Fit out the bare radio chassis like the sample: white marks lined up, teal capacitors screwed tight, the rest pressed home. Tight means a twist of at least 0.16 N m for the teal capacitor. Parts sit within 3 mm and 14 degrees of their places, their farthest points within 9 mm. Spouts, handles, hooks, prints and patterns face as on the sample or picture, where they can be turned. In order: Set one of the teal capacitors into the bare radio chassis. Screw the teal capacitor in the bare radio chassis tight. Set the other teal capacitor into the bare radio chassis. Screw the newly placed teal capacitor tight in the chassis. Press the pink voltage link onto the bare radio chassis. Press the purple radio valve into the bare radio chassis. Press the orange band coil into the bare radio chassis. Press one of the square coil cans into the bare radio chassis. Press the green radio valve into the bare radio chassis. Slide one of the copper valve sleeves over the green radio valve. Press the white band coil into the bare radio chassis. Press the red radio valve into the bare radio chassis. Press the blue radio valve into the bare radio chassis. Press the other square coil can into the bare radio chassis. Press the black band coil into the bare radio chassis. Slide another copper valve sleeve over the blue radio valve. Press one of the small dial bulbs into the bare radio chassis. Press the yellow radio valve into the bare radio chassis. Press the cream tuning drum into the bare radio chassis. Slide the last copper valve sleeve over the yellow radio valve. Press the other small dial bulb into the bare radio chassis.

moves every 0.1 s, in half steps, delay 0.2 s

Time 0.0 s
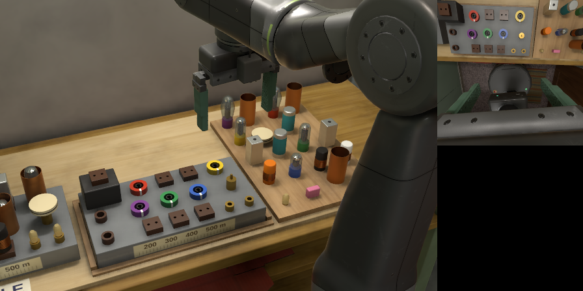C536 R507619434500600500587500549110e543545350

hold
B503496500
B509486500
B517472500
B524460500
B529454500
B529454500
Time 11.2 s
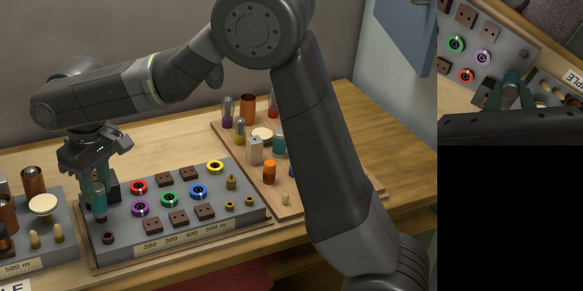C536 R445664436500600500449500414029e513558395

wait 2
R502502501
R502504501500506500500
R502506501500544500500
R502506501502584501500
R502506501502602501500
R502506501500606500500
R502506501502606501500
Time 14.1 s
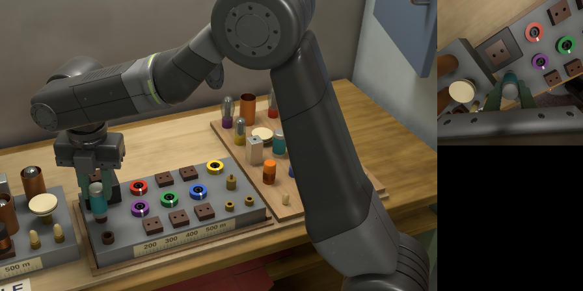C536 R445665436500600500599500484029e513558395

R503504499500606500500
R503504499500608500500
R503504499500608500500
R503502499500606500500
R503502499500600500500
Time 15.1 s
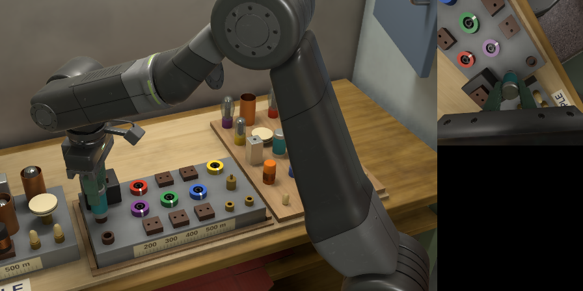C536 R445665436500600500486500401029e513558395

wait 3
R502500501500502500510
R503502499
hold
R502504501500490500500
R502502501500448500500
R503498499500406500500
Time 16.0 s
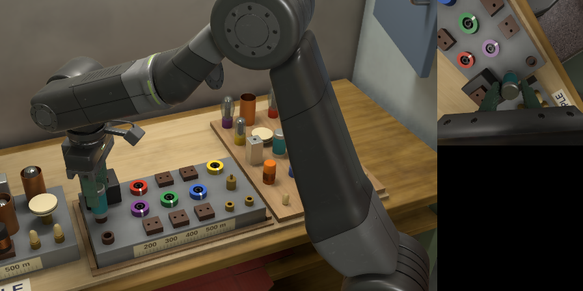C536 R445665436500600500486500401039e513558395

R503498499500384500500
R503498499500380500500
R503498499500380500500
R503498499500380500500
R502498501500380500500
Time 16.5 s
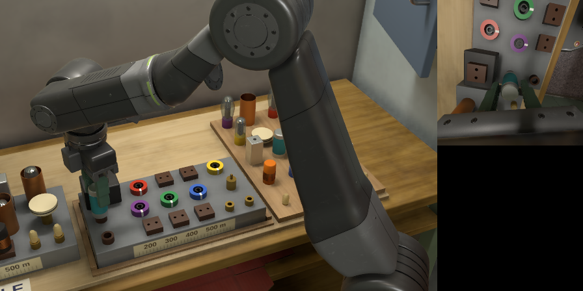C536 R445665436500600500570500428039e513558395

R502498501498380499500
R502498501498380499500
R503500499500380500500
R503500499500380500500
R504498499500380500500
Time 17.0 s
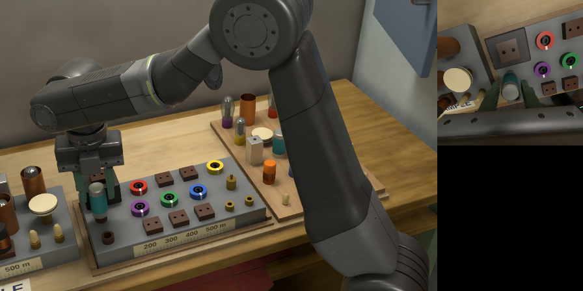C536 R445665436500600500595500532039e513558395

R504498501500382500500
R502498501500382500500
R502498501500380500500
R503498499500380500500
R503498499500380500500
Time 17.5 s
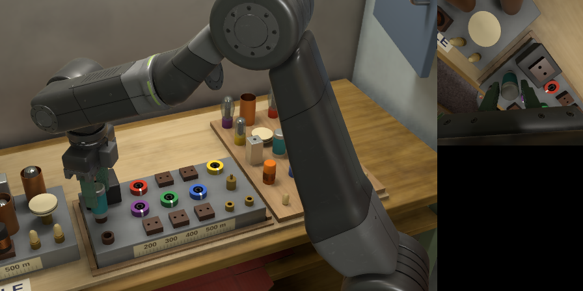C536 R445665436500600500514500599039e513558395

R503498499500380500500
R502498501500380500500
R502498501500388500488
R503500499500428500500
R503500499500472500500
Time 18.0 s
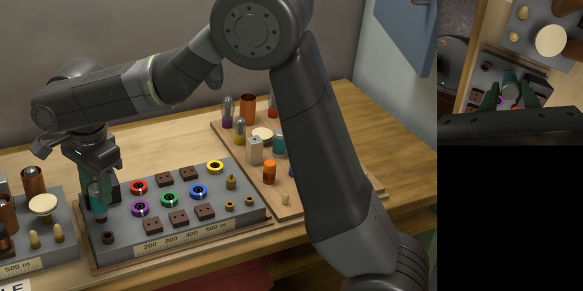C536 R445665436500600500417500556039e513558395

R503498499500496500500
R502498501500510500495
R502498501500552500500
R502498501500596500500
R502498501500616500500
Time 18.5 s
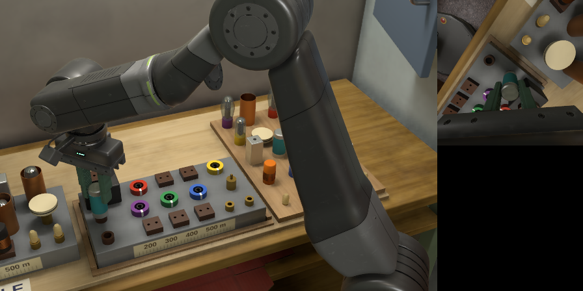C536 R445665436500600500408500539029e513558395

R503498499500620500500
R504498499502620501500
R504498499500620500500
R504498499500620500500
R502498501502620501500
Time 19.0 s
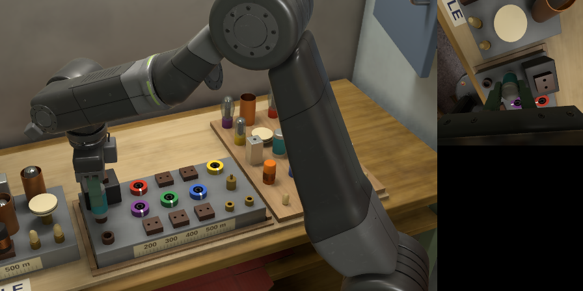C536 R445665436500600500496500600029e513558395

R502498501500620500500
R503498499500620500500
R503496499502620501500
R503496499500620500500
R503496499500620500500
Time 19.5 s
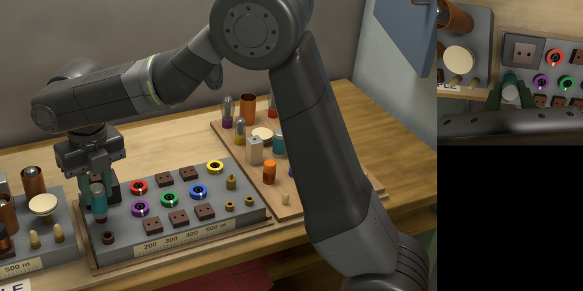C536 R445665436500600500588500548029e513558396

R503496499500620500500
R503496499500620500500
R503496499500620500500
R503496499500620500500
R503496499500620500500
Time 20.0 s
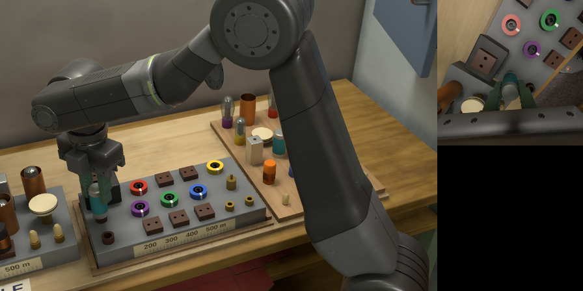C536 R445665436500600500581500442029e513558395

R502496501500620500500
R502496501500612500500
R502496501500572500500
hold
R503496499500504500500
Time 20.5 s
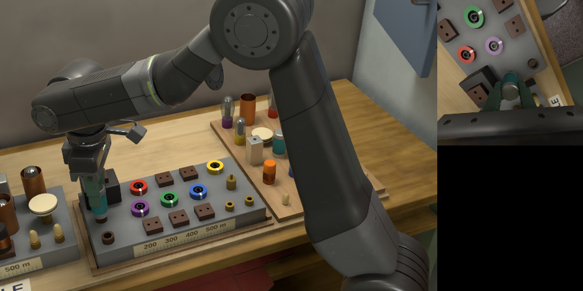C536 R445666436500600500497500400029e513558395

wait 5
R503494499
hold
hold
R503494499500500500510
hold
hold
R503494499500490500500
R503496499500448500500
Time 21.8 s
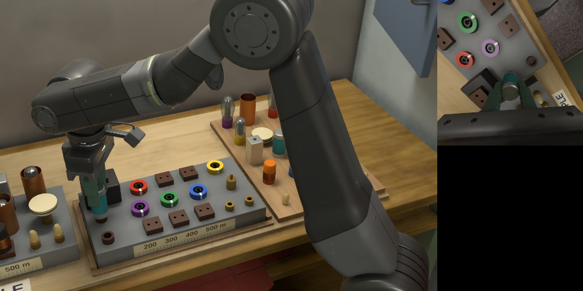C536 R445666436500600500485500401029e513558395

R502500501500406500500
R502500501500386500500
R504498499500380500500
R504498499500380500500
R503498499500380500500
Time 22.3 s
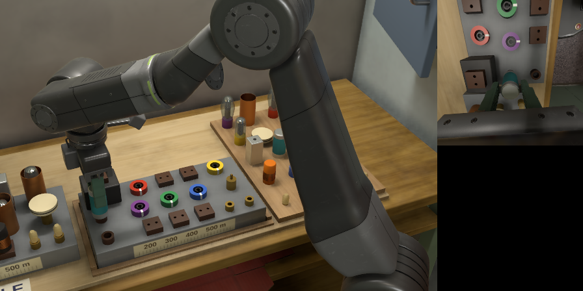C536 R445665436500600500552500415039e513558395

R502498501500380500500
R502498501500380500500
R503498499500380500500
R503500499500380500500
R503498499500380500500
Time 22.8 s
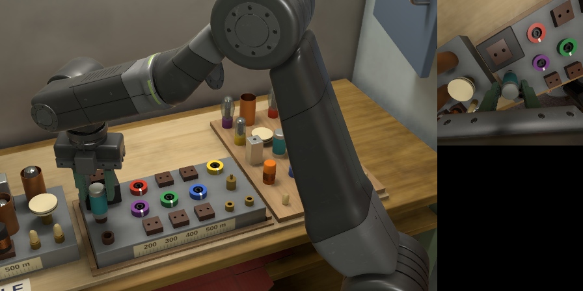C536 R445665436500600500600500510039e513558395

R502498501500380500500
R502498501500380500500
R504498499500380500500
R504498499502380501500
R503498499502382501500
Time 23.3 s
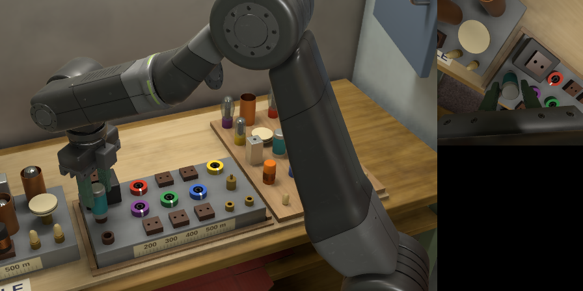C536 R445665436500600500535500594039e513558396

R502498501500382500500
R502498501500380500500
R502500501500380500500
R503498499500388500487
R503498499500428500500
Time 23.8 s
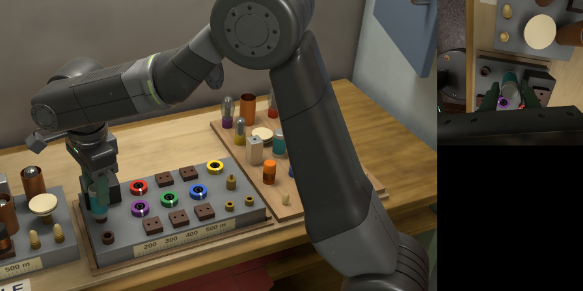C536 R445665436500600500431500573039e513558395

R503498499500472500500
hold
R503498499500510500500
R502498501500552500500
R502498501500596500496
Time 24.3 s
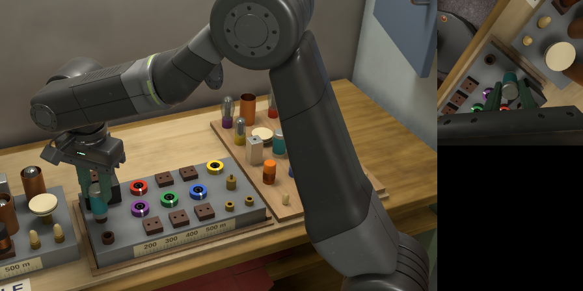C536 R445665436500600500407500537029e513558395

R502498501500616500500
R503498499500620500500
R503498499502620501500
R503498499500620500500
R503498499500620500500
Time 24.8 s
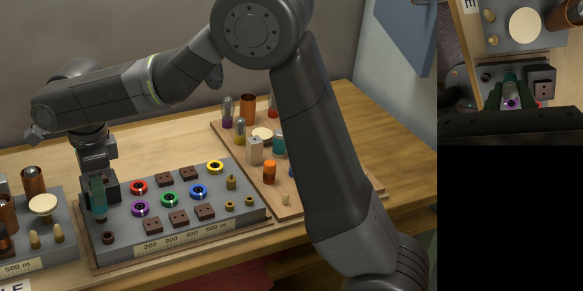C536 R445665436500600500474500596029e513558395

R503498499500620500500
R503498499500620500500
R503498499500620500500
R503498499500620500500
R503498499500620500500
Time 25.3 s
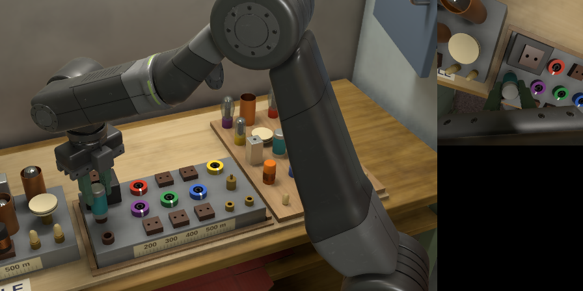C536 R445665436500600500575500566029e513558395

R503498499500620500500
R503498499500620500500
R503498499500620500500
R503498499500620500500
R503498499500620500500
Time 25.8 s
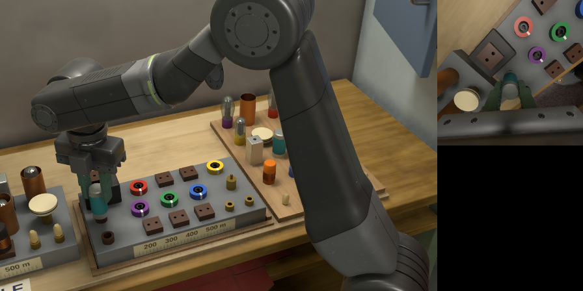C536 R445665436500600500592500461029e513558395

R503498499500620500500
R503498499500620500500
R503496499500612500500
R503496499500572500500
hold
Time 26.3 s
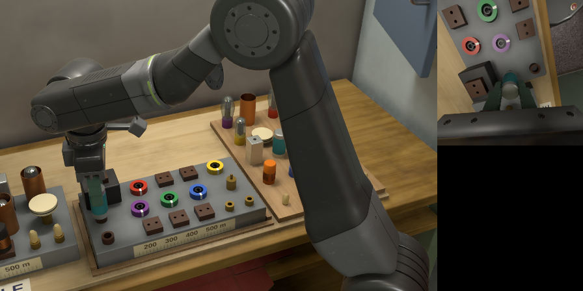C536 R445665436500600500506500400029e513558395

R502496501500504500500
hold
R503496499500500500510
hold
R503496499500502500500
R503496499500500500500
R503496499500490500500
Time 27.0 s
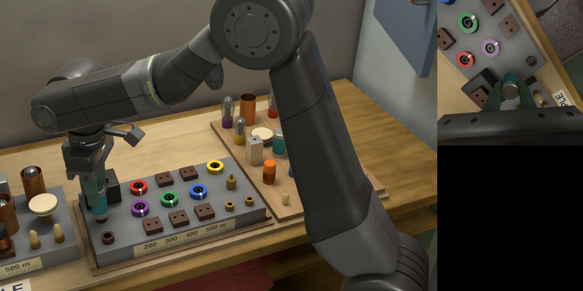C536 R445665436500600500485500401029e513558395

R502498501500448500500
R502500501500404500500
R502500501500384500500
R504498499500382500500
R504498499500380500500
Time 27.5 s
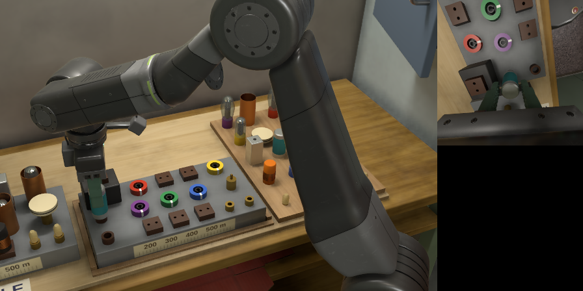C536 R445665436500600500532500405039e513558395

R503498499500380500500
R502500501500380500500
R502498501500380500500
R503498499500380500500
R503498499500380500500
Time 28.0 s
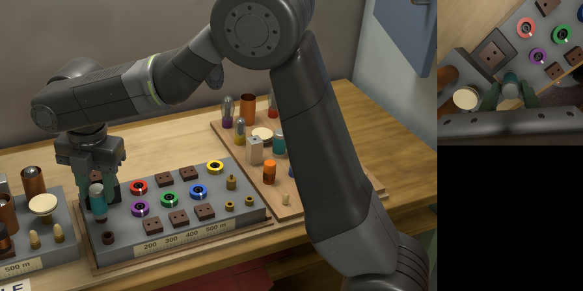C536 R445665436500600500599500487039e513558395

R503498499500380500500
R502498501500380500500
R502498501500380500500
R503500499500382500500
R503498499500382500500
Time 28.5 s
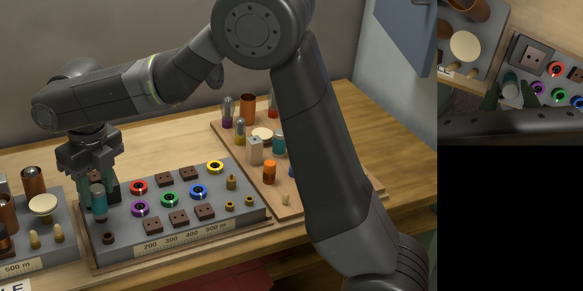C536 R445665436500600500555500584039e513558395

R503498499500380500500
R502498501500380500500
R504498501502380501500
R504498501502380501500
R503498499500388500488
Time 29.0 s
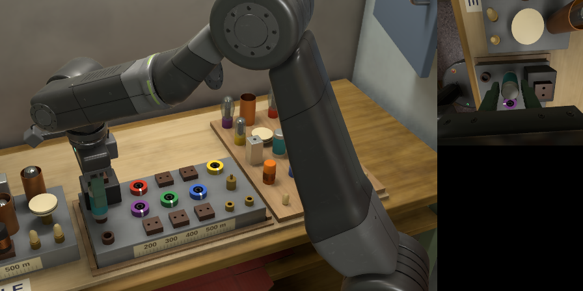C536 R445665436500600500449500586039e513558396

R503498499500428500500
R503498499500472500500
R503498499500496500500
R502500501500510500500
R502500501500552500495
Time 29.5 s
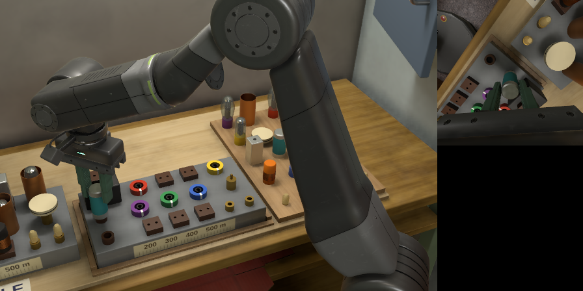C536 R445665436500600500407500537030e513558395

R502500501500596500500
R502500501500616500500
R502500501500620500500
R502500501500620500500
R502500501500620500500
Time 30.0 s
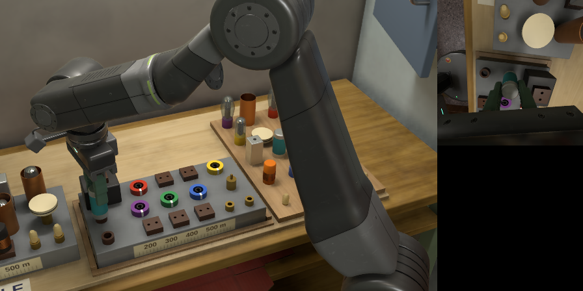C536 R445665436500600500453500588029e513558395

R503498499500620500500
R503498499500620500500
R502498501500620500500
R502498501500620500500
R502498501500620500500
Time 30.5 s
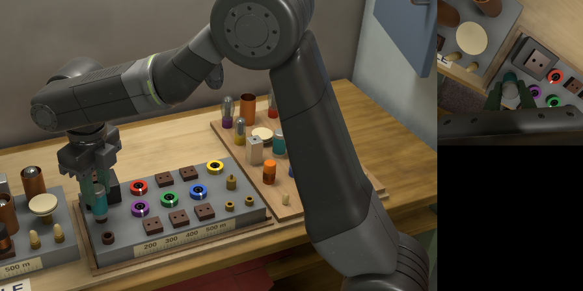C536 R445665436500600500559500581029e513558395

R502498501500620500500
R502498501500620500500
R502498501500620500500
R503498499500622500500
R503498499500622500500
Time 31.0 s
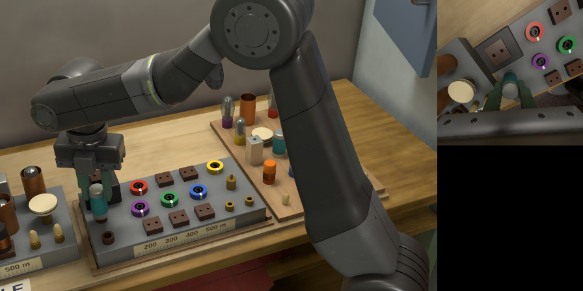C536 R445665436500600500599500483029e513558395

R504498499500626500500
R504498499500626500500
R504498499500626500500
R504498499500618500500
R504498499500578500500
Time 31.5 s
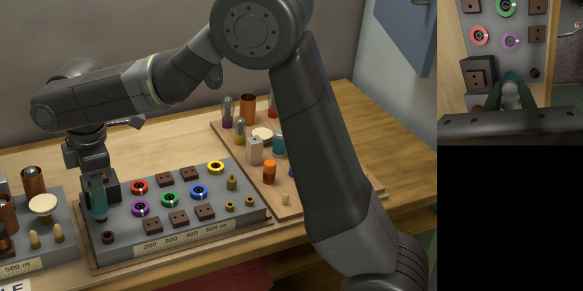C536 R445665436500600500530500405030e513558395

hold
R503498497500510500500
hold
R503498497500506500510
hold
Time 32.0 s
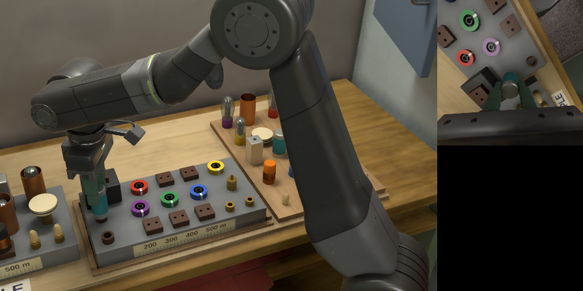C536 R445665436500600500487500401029e513558395

hold
R503498497500504500500
R503498497500494500500
R502498501500452500500
R504500501500408500500
R504500501500386500500
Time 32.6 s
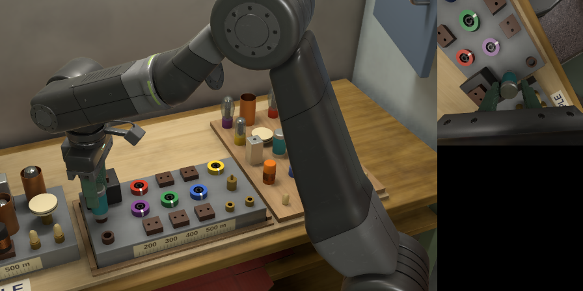C536 R445665436500600500493500400039e513558395

R503498499500382500500
R503498499500382500500
R502498501500390500486
R502498501500430500500
R503498499500472500500
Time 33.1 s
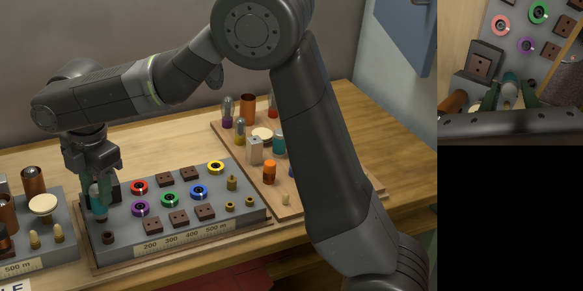C536 R445665436500600500583500444039e513558395

R503498499
R503498499500510500500
R503498499500552500500
R503498499500594500494
R504498501500618500500
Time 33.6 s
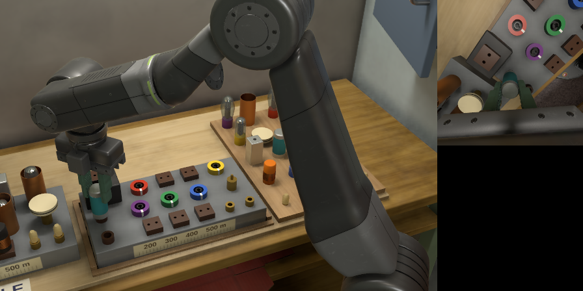C536 R445665436500600500590500457030e513558395

R504498501500624500500
R504498499500624500500
R504498499500616500500
R505498497500578500500
hold
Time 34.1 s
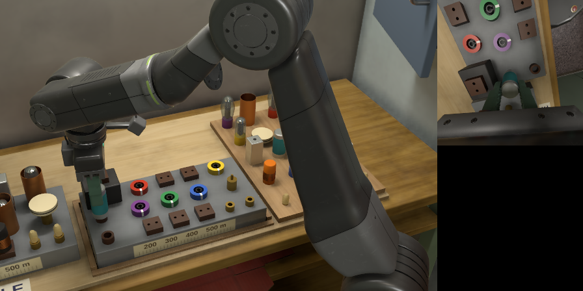C536 R445665436500600500509500400030e513558395

R503498497
hold
R503498497500506500511
hold
hold
hold
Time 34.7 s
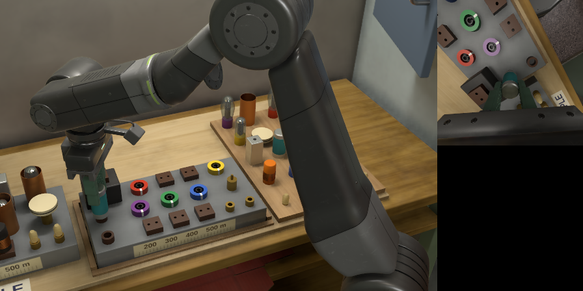C536 R445665437500600500488500401029e513558395

R502496501
R502478501
R506454502
R516430509499498502500
R531418520499494502500
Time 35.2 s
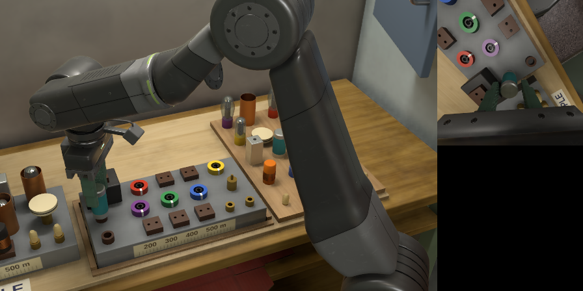C536 R445663436501600500485500401040e514558395

R556434536500490500500
R575460550500488500506
R585486558500486500500
R587502558500486500500
R587514558501486498500
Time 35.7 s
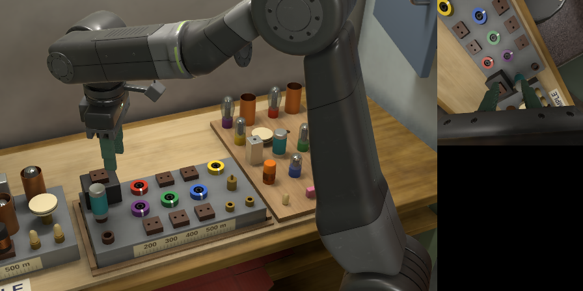C536 R456647444500600500492500400040e526553395

R587518558501484498500
R587520558502484501500
R587520558502484501500
R587522558501484498500
R587522558501484498500
